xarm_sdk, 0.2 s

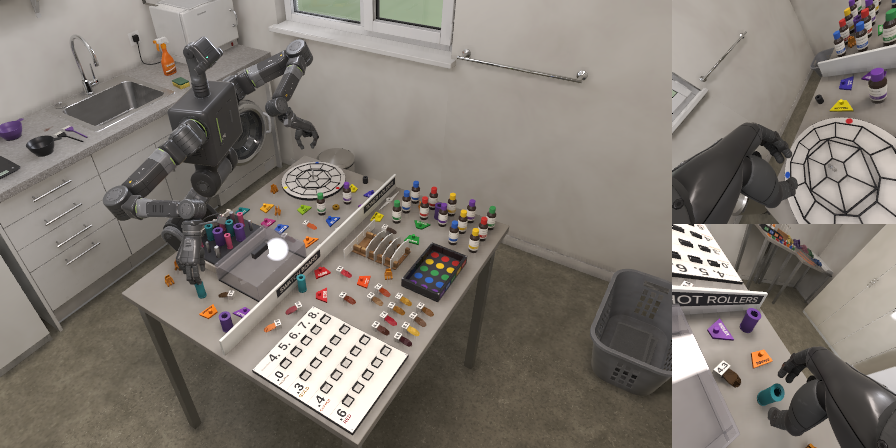R 227 -649 93, 1 0 -100, 14 -99 0, 44, tips 15 17 124, 24 76 126, 6 77 125, -10 40 66, -21 40 59. L 373 109 157, 1 0 -100, -85 -53 -1, 28, tips 15 -25 124, 24 -68 125, 7 -68 125, -10 -40 66, -22 -39 59. Base. Camera 1061 -1720 1313, -24 74 -63, 96 26 -6
right.set_servo_cartesian([226.6, -648.7, 92.7, 179.8, -0.4, 8.0])
right.set_gripper_position(393)
right.move_thumb(14.8, 17.1, 124.2)
right.move_index(23.5, 76.5, 125.8)
right.move_middle(6.0, 76.5, 125.3)
right.move_ring(-9.7, 39.8, 66.0)
right.move_little(-21.4, 39.5, 59.0)
left.set_servo_cartesian([373.0, 108.9, 157.1, -179.6, -0.2, -58.2])
left.set_gripper_position(244)
left.move_thumb(14.6, -25.4, 123.8)
left.move_index(24.1, -67.7, 125.4)
left.move_middle(6.6, -68.2, 124.9)
left.move_ring(-10.2, -39.9, 65.9)
left.move_little(-21.8, -38.8, 59.5)
base.move(0.0, 0.0, 0.0)

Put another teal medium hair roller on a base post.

right.set_servo_cartesian([219.0, -658.8, 84.5, 179.9, -0.4, 5.0])
right.set_gripper_position(394)
right.move_thumb(14.9, 16.9, 124.2)
right.move_middle(5.9, 76.6, 125.3)
right.move_little(-21.2, 39.5, 58.4)
left.set_servo_cartesian([373.2, 109.0, 156.6, -179.7, -0.1, -58.2])
left.set_gripper_position(241)
left.move_thumb(14.8, -25.5, 123.8)
left.move_index(24.0, -67.8, 125.3)
left.move_middle(6.6, -68.3, 124.9)
left.move_ring(-10.3, -39.8, 65.9)
left.move_little(-21.4, -38.8, 59.5)
base.move(-0.1, 0.1, 0.0)
